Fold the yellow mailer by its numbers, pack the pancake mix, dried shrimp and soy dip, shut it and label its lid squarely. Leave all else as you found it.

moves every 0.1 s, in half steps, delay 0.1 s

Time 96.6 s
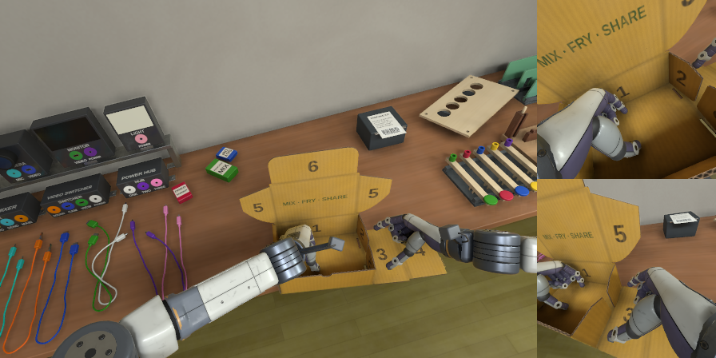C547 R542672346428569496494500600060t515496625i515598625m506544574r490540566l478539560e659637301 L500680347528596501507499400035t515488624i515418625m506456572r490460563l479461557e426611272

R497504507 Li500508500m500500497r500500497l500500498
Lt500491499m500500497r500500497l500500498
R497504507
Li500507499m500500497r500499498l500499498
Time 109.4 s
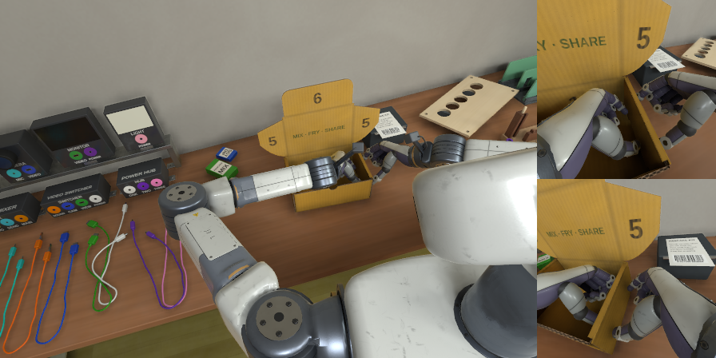C547 R544673409429570491488500599048t509503624i512588625m506544573r490541565l478539559e652627347 L537677408560580507514498401034t515487624i515420625m506457574r490459566l478461559e436626347

Lt509501500
hold
hold
R490500499 L512506500499502498500
R495500503 L513514501500502500500
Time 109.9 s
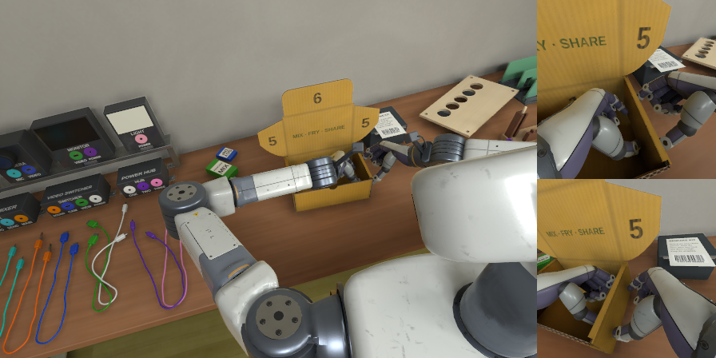C547 R544674409429570491488500599048t509503624i512588625m506544573r490541565l478539559e652626348 L537678409560580507514498401034t515487624i515420625m506457574r490459566l478461559e436626347

R495500503t506498500i503505500r500500501 L510522501499500503500
R494500502501498502500t506497500i503506500m500500501l501500501 L508528502t507500500i501500500
Rt506497500 L508528502499498503500
Rt506497500i502505500 L510524501
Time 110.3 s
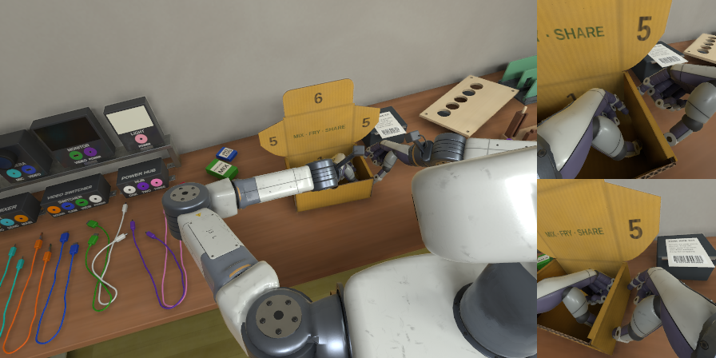C547 R545674410429570491487500599051t510502624i513592625m506544574r490540566l479539559e652626348 L537681409559581507514498401035t517489624i517421625m506457574r490459566l478461559e437628348

Rt508496500 L511524498t505498500i499498501
R494494499t509495500i503504500
R504468499500498493500t510495500 Lt504497501
R513438501502496484500t511495500i503502500 L509524499496500501500t503497501i498497501
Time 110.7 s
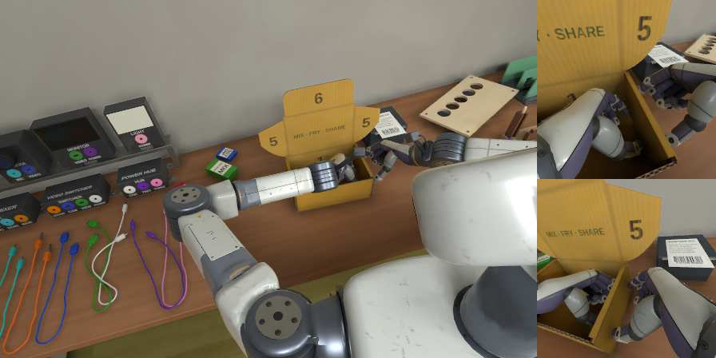C547 R545673410429570491487500599055t510500624i514596625m506544574r490541566l479539560e652626348 L537681409559581509514500401035t518489624i517422625m506457574r490459566l478461559e437629348

R511418502504498476500t510497500 L509524499t503496501
R503422501503500472500i500499500e489426512 Lt502497500e508506505
R487448499504500469500t504500500i499498500 Lt501497500i497497500
R479476501503500467500t498502500 Lt500498500
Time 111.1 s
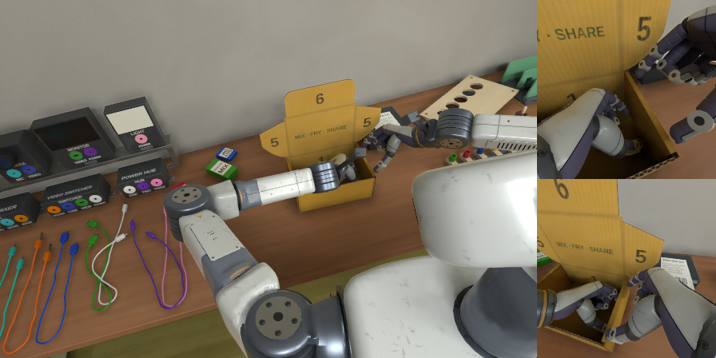C547 R547658409442581492486499599059t521496624i516596625m506544574r490541566l479539560e652614349 L538681409559580509514501401032t519486625i517420626m506457574r490459566l478461559e437629348

R477496501501500466500t495503500 Lt499499500i496497500
R475498502504500466500t495502500 Lt498499500
R475500502504500466500 Lt498500500i496497500
R477502501503500467500 Lt497500500
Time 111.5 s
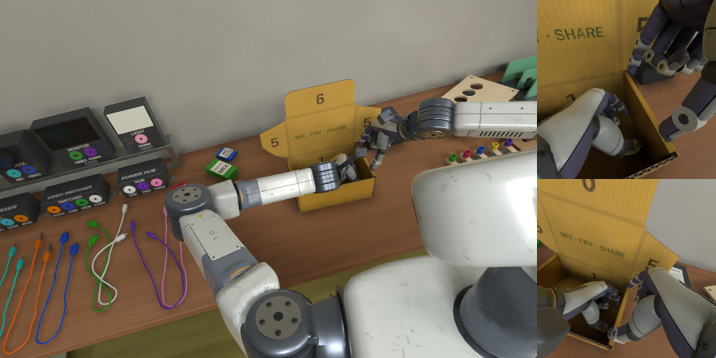C547 R543657408462592494486500599056t516499624i515595625m506544574r490541566l479539560e643606355 L538681409559580509514501401032t518485625i516420626m506457574r490459566l478461559e438629348

R485504503500500478500
Lt497501499
hold
Lt496501499
